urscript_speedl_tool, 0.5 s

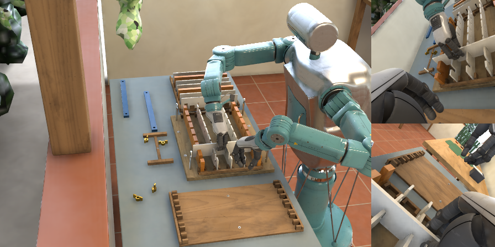R 151 1055 1395, 3 100 -4, 18 -4 -98, 0, tips 15 39 124, 24 53 125, 6 54 125. L 219 965 1180, 0 100 0, 76 0 -65, 16, tips 15 -31 124, 23 -62 126, 6 -62 126. Base. Camera 1933, 1 56 83, 100 -2 0

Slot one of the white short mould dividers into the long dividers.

speedl(in_tool([-0.003, -0.001, 0.033, 0.00, 0.00, 0.00]), a=5) # right
rq_move(255) # right
set_thumb([-0.005, -0.036, 0.014]) # right
set_index([0.005, 0.018, 0.008]) # right
set_middle([0.001, 0.014, 0.008]) # right
speedl(in_tool([0.000, 0.000, 0.000, 0.00, 0.00, 0.00]), a=5) # left
rq_move(213) # left
set_thumb([0.000, 0.000, 0.000]) # left
set_index([0.000, 0.000, 0.000]) # left
set_middle([0.000, 0.000, 0.000]) # left
set_base([0.000, 0.000, 0.000])
